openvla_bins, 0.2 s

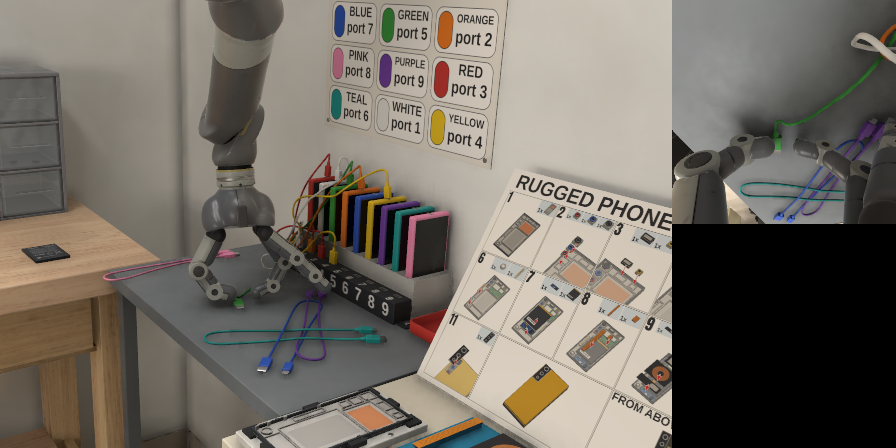R -145 115 1198, 5 99 15, 97 -9 22, 21, tips 0 -23 158, 30 125 157, 0 21 160, -30 124 157. Base. Camera 473, 4 -96 -29

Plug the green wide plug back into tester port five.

118 130 126 128 128 128 21 128 132 128 128 128 128 128 124 128 128 128 128 128 128 128
